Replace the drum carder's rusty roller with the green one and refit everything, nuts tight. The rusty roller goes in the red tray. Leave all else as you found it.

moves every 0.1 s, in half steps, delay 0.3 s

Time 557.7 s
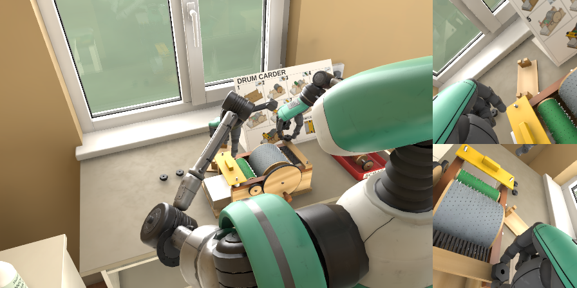C537 R549667481500600502400500492016t515525624i515567625m507545570r490542562l478541555e624622419 L503652450499600499531499405035t515488624i515419625m507457574r490459566l479461560e466642366

Rt485509500i515492500
Rt493509500i508492500
Rt502510500i500491499
Rt507510500i494490498
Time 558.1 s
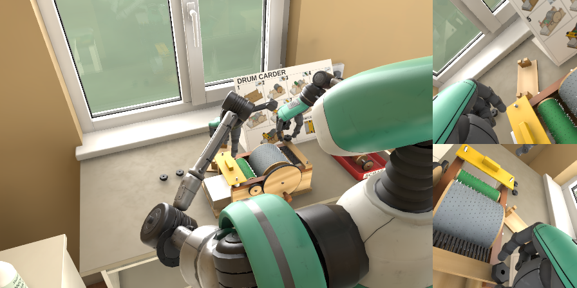C537 R549667481500600502400500492012t500527624i529565626m507545570r490542562l478541555e624622419 L503652450499600499531499405035t515488624i515419625m507457574r490459566l479461560e466642366

Rt508510499i493490497
Rt509506500i495494498
Rt509505499i495495498
Rt511505499i495495498
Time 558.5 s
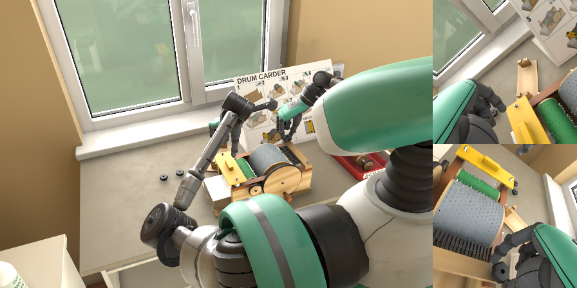C537 R549667481500600502400500492002t499534625i529557625m507545570r490542562l478541555e624622419 L503652450499600499530499405035t515488624i515419625m507457574r490459566l479461560e466642366

Rt511506498i494496497
Rt512507498i494495497
Rt512508498i494494497
Rt511509497i494493497
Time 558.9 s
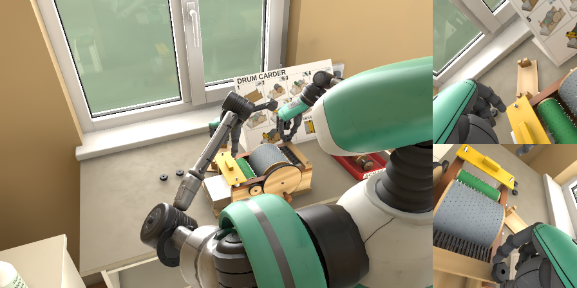C537 R549667481500600502400500492008t503530625i525561626m507545570r490542562l478541555e624622419 L502652450499600499531499405035t515488624i515419625m507457574r490459566l479461560e466642366

Rt510510497
Ri498491498
Rt503498500i498503500
Rt502496500i499505500
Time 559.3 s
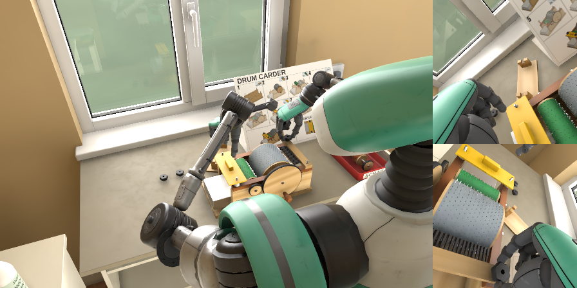C537 R549667481500600502400500492012t512527624i517564625m507545570r490542562l478541555e624622419 L502652450499600499531499405035t515488624i515419625m507457574r490459566l479461560e466642366

Rt499496500i500505500
Rt492499500i506502500
Rt486503500i513497500
Rt484508500i515493500
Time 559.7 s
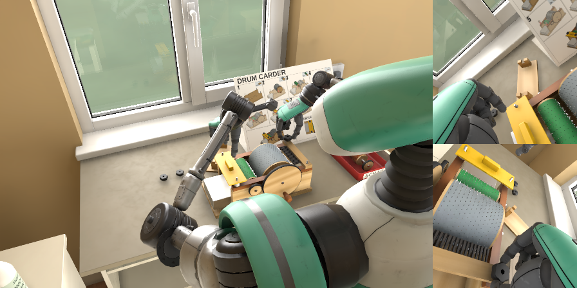C537 R549667481500600502400500492018t515524624i515569625m507545570r490542562l478541555e624622419 L503652450499600499531499405035t515488624i515419625m507457574r490459566l479461560e466642366

Rt489509500i510491500
Rt498509499i502491499
Rt506510499i496490498
Rt509510499i494490497
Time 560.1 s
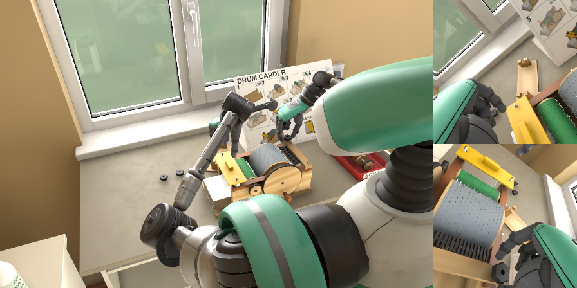C537 R549667481500600502400500492012t499528625i530565626m507545570r490542562l478541555e624622419 L503652450499600499531499405035t515488624i515419625m507457574r490459566l479461560e466642366

Rt509506500i495494498
Rt509505500
Rt510505499i495495498
Rt511506499i494496498
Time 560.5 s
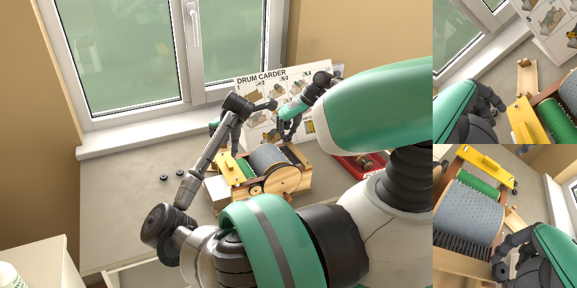C537 R549667481500600502400500492001t499534624i529557625m507545570r490542562l478541555e624622419 L503652450499600499531499405035t515488624i515419625m507457574r490459566l479461560e466642366

Rt512506498i493496497
Rt512507498i493495497
Rt512509497i494493497
Rt511510498i495492498
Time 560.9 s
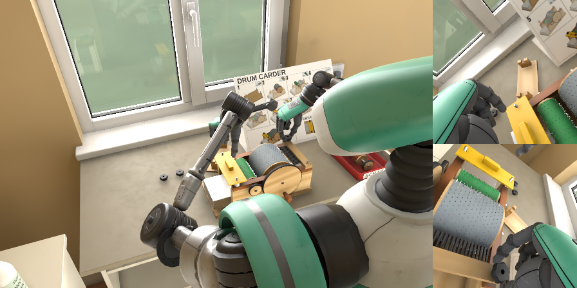C537 R549667481500600502400500492007t503530625i525561625m507545570r490542562l478541555e624622419 L502652450499600499531499405035t515488624i515419625m507457574r490459566l479461560e466642366

Rt509510497
Rt504499499i498502500
Rt502496500i499504500
Rt501496500i499505500
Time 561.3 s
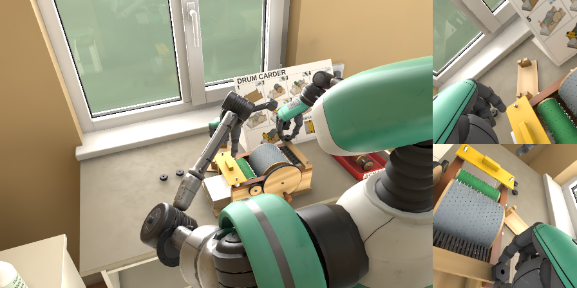C537 R549667481500600502400500492012t513527625i516565625m507545570r490542562l478541555e624622419 L502652450499600499531499405035t515488624i515419625m507457574r490459566l479461560e466642366

Rt496498500i504503500
Rt488501500i511499500
Rt483506500i515494500
Rt485509500i513492500
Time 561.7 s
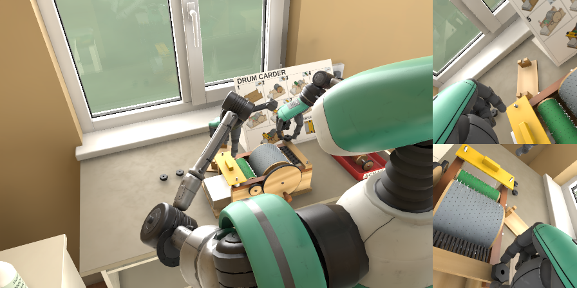C537 R549667481500600502400500492018t515524624i515569625m507545570r490542562l478541555e624622419 L503652450499600499531499405035t515488624i515419625m507457574r490459566l479461560e466642366

Rt494509499i505492499
Rt503510499i498491498
Rt509510499i494490497
Rt510507500i495493498
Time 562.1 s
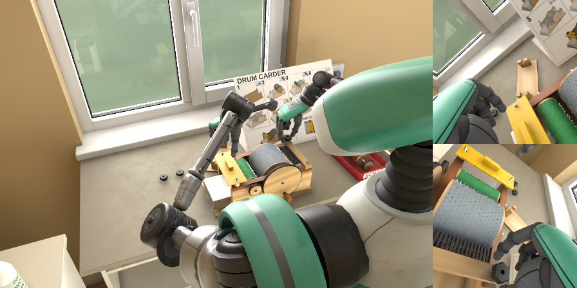C537 R549667481500600502400500492009t497530625i531563626m507545570r490542562l478541555e624622419 L503652450499600499531499405035t515488624i515419625m507457574r490459566l479461560e466642366

hold
Rt510505500i496495499
Rt510505499i494495498
Rt511505499i493495498
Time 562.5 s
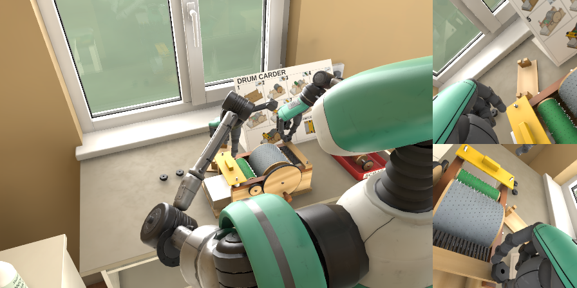C537 R549667481500600502400500492002t500534624i529558625m507545570r490542562l478541555e624622419 L503652450499600499530499405035t515488624i515419625m507457574r490459566l479461560e466642366

Rt512506498i493495497
Rt513508497i494494497
Rt512509497i495493497
Rt510510497i496492498
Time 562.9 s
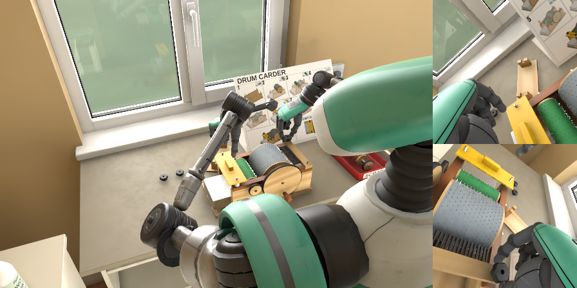C537 R549667481500600502400500492009t505529625i522562625m507545570r490542562l478541555e624622419 L502652450499600499531499405035t515488624i515419625m507457574r490459566l479461560e466642366

Rt505500500i497501500
Rt503498500i498503500
Rt502496500i499505500
Rt498497500i501504500
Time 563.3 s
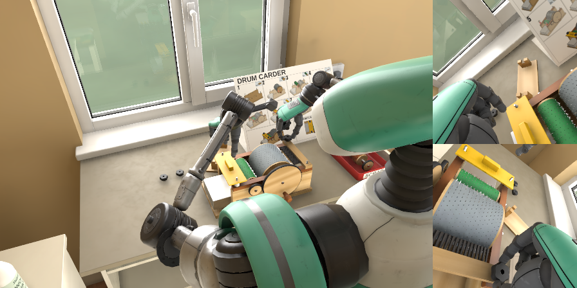C537 R549667481500600502400500492012t514527624i516565625m507545570r490542562l478541555e624622419 L502652451499600499531499405035t515488624i515419625m507457574r490459566l479461560e466642366

Rt491499500i508501500
Rt485504500i514496500
Rt484508500i515492500
Rt491509500i509492500
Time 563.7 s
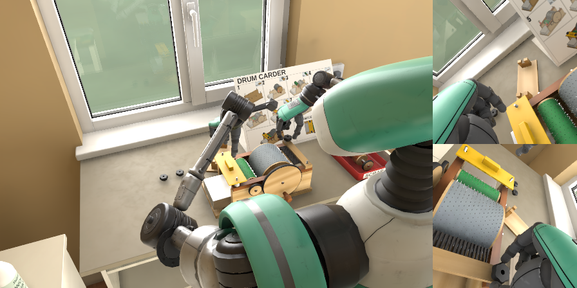C537 R549667481500600502400500492019t514523624i516569625m507545570r490542562l478541555e624622419 L503652450499600499531499405035t515488624i515419625m507457574r490459566l479461560e466642366

Rt500510499i501491499
Rt507511499i495490498
Rt509510499i494490497
Rt509506500i495494498
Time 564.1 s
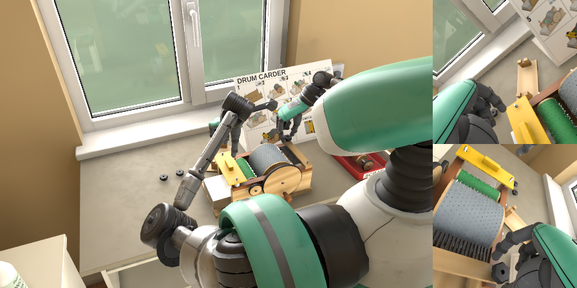C537 R549667481500600502400500492005t498532625i531560625m507545570r490542562l478541555e624622419 L503652450499600499531499405035t515488624i515419625m507457574r490459566l479461560e466642366

Rt509505500i495495498
Rt510505499i494495498
Rt511506498i494495497
Rt512507498i494495497
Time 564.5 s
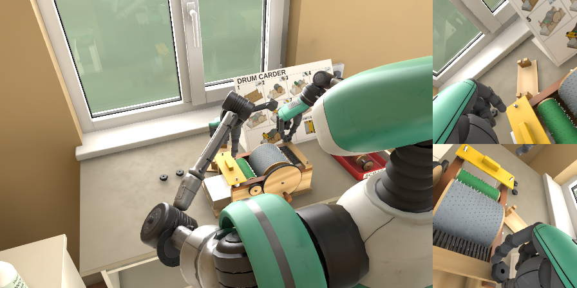C537 R549667481500600502400500492004t500533625i528558625m507545570r490542562l478541555e624622419 L503652450499600499530499405035t515488624i515419625m507457574r490459566l479461560e466642366

Rt512508498i494494497
Rt512509498i494493498
Rt510510497i495492497
Rt508511497i497491498
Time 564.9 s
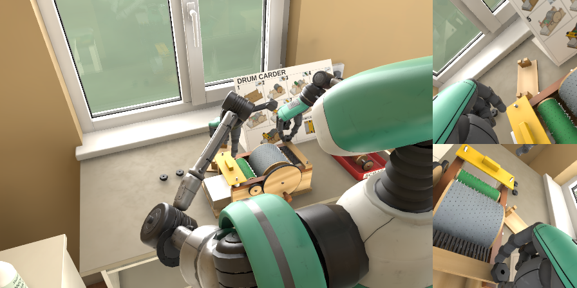C537 R549667481500600502400500492010t506529624i522562625m507545570r490542562l478541555e624622419 L502652450499600499531499405035t515488624i515419625m507457574r490459566l479461560e466642366

Rt504499499i498502500
Rt502496500i499505500
Rt500496500i500505500
Rt494498500i505503500
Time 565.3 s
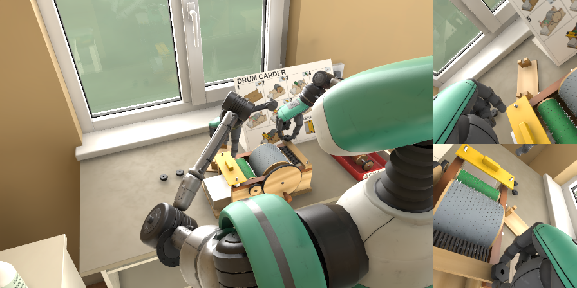C537 R549667481500600502400500492012t514527625i515565626m507545570r490542562l478541555e624622419 L502652450499600499531499405035t515488624i515419625m507457574r490459566l479461560e466642366

Rt487502500i512498500
Rt484507500i516493500
Rt488509500i512491500
Rt496509500i504491499
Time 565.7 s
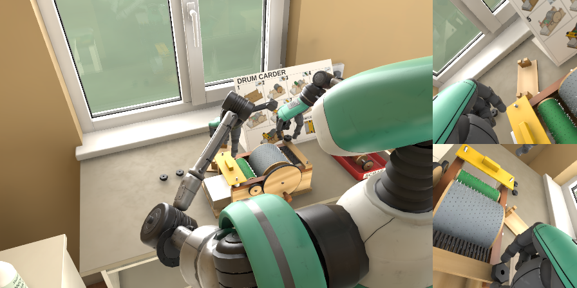C537 R549667481500600502400500492018t509524624i521569626m507545570r490542562l478541555e624622419 L502652450499600499531499405035t515488624i515419625m507457574r490459566l479461560e466642366

Rt504510499i496491498
Rt508510499i493490497
Rt509507499i495494498
Rt509506500
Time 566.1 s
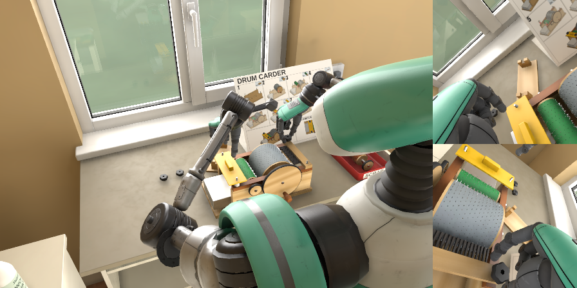C537 R549667481500600502400500492004t498532625i531559625m507545570r490542562l478541555e624622419 L503652450499600499531499405035t515488624i515419625m507457574r490459566l479461560e466642366

Rt510505499i496495498
Rt511506499i495495498
Rt512506498i493496497
Rt512507498i493495497
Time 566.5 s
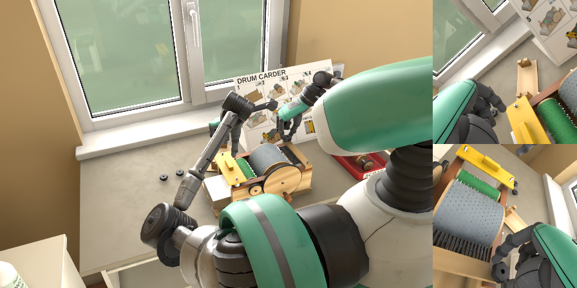C537 R549667481500600502400500492003t500533624i528558625m507545570r490542562l478541555e624622419 L503652450499600499531499405035t515488624i515419625m507457574r490459566l479461560e466642366

Rt512508497i493494497
Rt511510498i494492498
Rt509510497
Rt504500499i497501500
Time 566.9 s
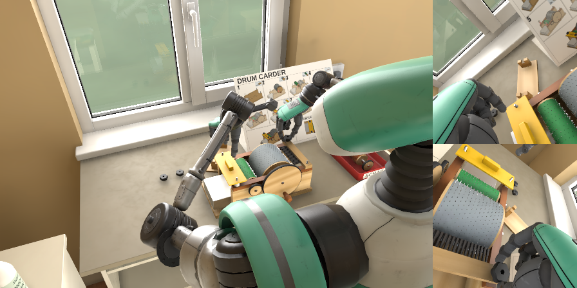C537 R549667481500600502400500492010t508528624i521563625m507545570r490542562l478541555e624622419 L503652450499600499531499405035t515488624i515419625m507457574r490459566l479461560e466642366

Rt502497500i499504500
Rt501496500i499505500
Rt497497500i503503500
Rt490500500i510500500
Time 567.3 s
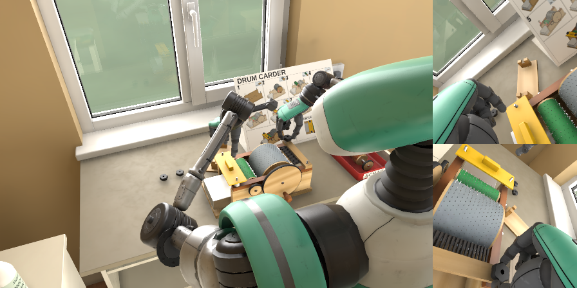C537 R549667481500600502400500492014t514526624i515566625m507545570r490542562l478541555e624622419 L503652450499600499531499405035t515488624i515419625m507457574r490459566l479461560e466642366

Rt485505500i515495500
Rt485509500i514492500
Rt492509500i507492500
Rt501510500i499491499
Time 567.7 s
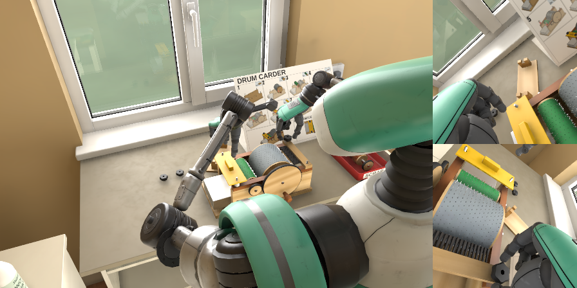C537 R549667481500600502400500492016t505525625i525568626m507545570r490542562l478541555e624622419 L503652450499600499531499405035t515488624i515419625m507457574r490459566l479461560e466642366

Rt508511499i494490497
Rt509510499i494491497
Rt509506500i496494498
Ri496495498
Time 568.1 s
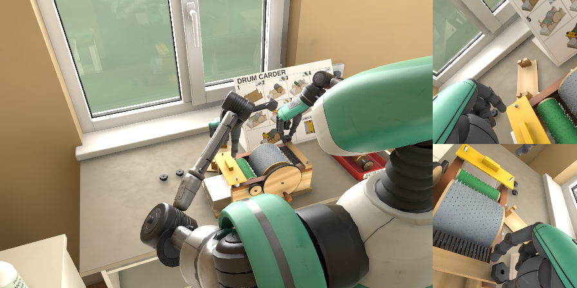C537 R549667481500600502400500492002t499534625i530557625m507545570r490542562l478541555e624622419 L503652450499600499531499405035t515488624i515419625m507457574r490459566l479461560e466642366

hold
Rt509506499i496495498
hold
Rt509507499i496494498
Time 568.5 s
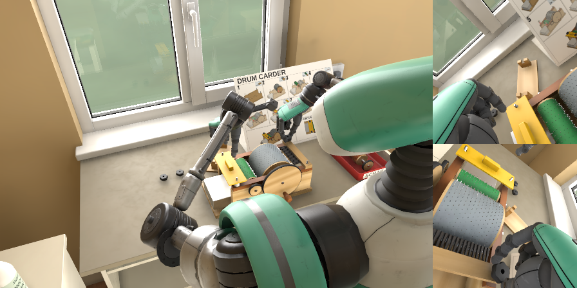C537 R549667481500600502400500492003t500533625i528558625m507545570r490542562l478541555e624622419 L503652450499600499530499405035t515488624i515419625m507457574r490459566l479461560e466642366

Ri496494498
Rt508508499
hold
Rt499499499i501503499
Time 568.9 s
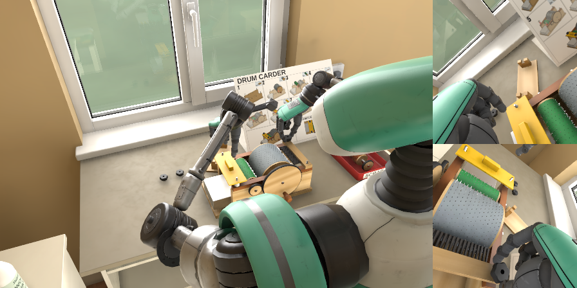C537 R549667481500600502400500492006t503531625i526560625m507545570r490542562l478541555e624622419 L503652450499600499531499405035t515488624i515419625m507457574r490459566l479461560e466642366

Rt497497499i503505499
Ri503504500
Rt497500500i504501501
Rt496503500i504498500
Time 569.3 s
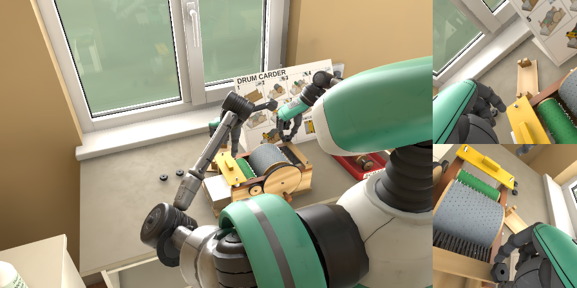C537 R549667481500600502400500492009t503529624i525562625m507545570r490542562l478541555e624622419 L503652450499600499531499405035t515488624i515419625m507457574r490459566l479461560e466642366

Rt496504500i505496500
Rt498505500i503496500
Rt502506500i499494499
Rt506509500i494491498
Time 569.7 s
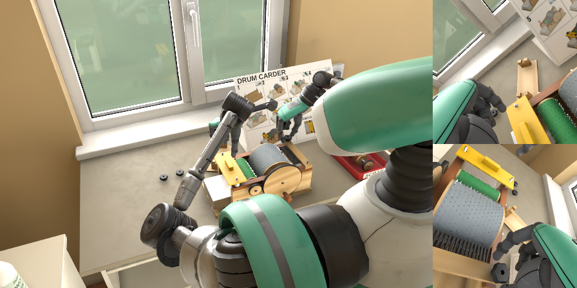C537 R549667481500600502400500492010t498529624i531564625m507545570r490542562l478541555e624622419 L502652450499600499531499405035t515488624i515419625m507457574r490459566l479461560e466642366

Rt509510499i493490497
Rt509506500i495494499
hold
hold
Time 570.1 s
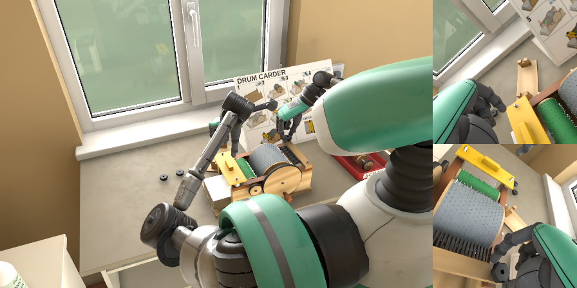C537 R549667481500600502400500492002t499534624i530557625m507545570r490542562l478541555e624622419 L503652450499600499531499405035t515488624i515419625m507457574r490459566l479461560e466642366

Ri497494498
Rt508507500
hold
hold
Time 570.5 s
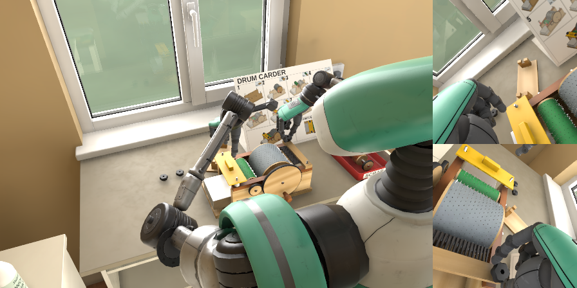C537 R549667481500600502400500492003t500533625i528558626m507545570r490542562l478541555e624622419 L503652450499600499531499405035t515488624i515419625m507457574r490459566l479461560e466642366

hold
hold
Rt505509499
Rt501504499i501499499
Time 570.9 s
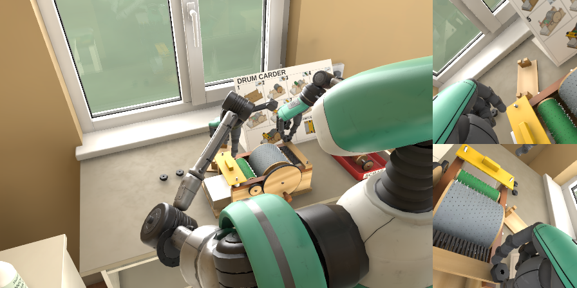C537 R549667481500600502400500492004t501532625i528558625m507545570r490542562l478541555e624622419 L503652450499600499531499405035t515488624i515419625m507457574r490459566l479461560e466642366

Rt497500500i504503500
Rt497498500i503504500
Rt501495500i498507500
Rt509493499i492508500
Rt514493500i487507500
Rt501500500i499500500
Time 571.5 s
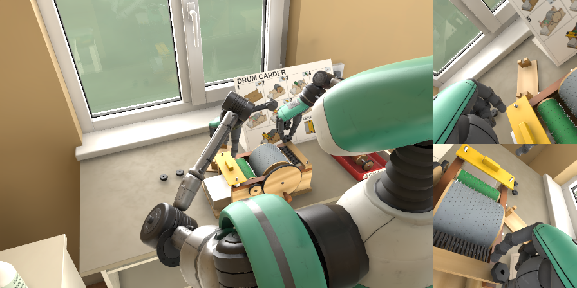C537 R549667481500600502400500492010t499529625i529564625m507545570r490542562l478541555e624622419 L502652450499600499531499405035t515488624i515419625m507457574r490459566l479461560e466642366

Rt500501500i499500500m500500501
Rt507498500i495502500m500499504r500500502l500500502
Rl501498504
Rt507509500i493501500m500499503r500498504
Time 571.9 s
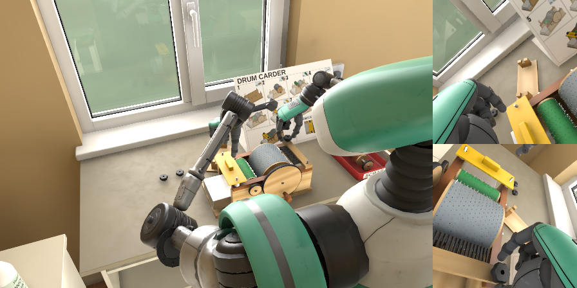C537 R549667481500600502400500492014t505526625i524567625m507545570r490542562l478541555e624622419 L503652450499600499531499405035t515488624i515419625m507457574r490459566l479461560e466642366

Rt502507500i497497500
Rt501504500i499496500r500499502
Rt501500499i500495500
Rt501504499i500499500
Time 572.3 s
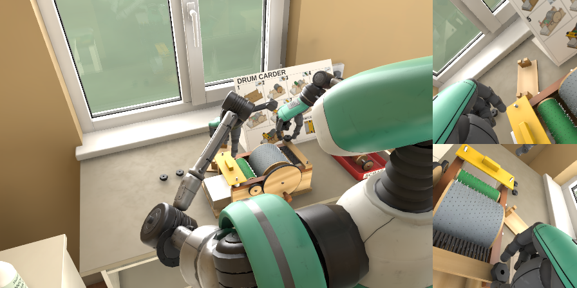C537 R549667481500600502400501492013t514528625i515569626m507543574r490540566l479539559e624622419 L503652450499600499530499405035t515488624i515419625m507457574r490459566l479461560e466642366

Rt501510498i501495499m500500499r500500499
Rt501514497i501492498m500500497r500500497l500500497
hold
Rm500500497r500500497l501500497
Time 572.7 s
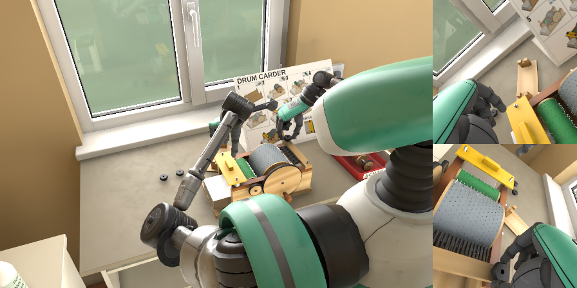C537 R549667481500600502400500492012t515527625i515566626m507543574r490540566l479539559e624622419 L503652450499600499531499405035t515488624i515419625m507457574r490459566l479461560e466642366

Rm500500497r500500497l501501498
Rm500500497r500500497l501501498
Rm500500497r500500497l500500498
Rm500500497r500500497l500500498
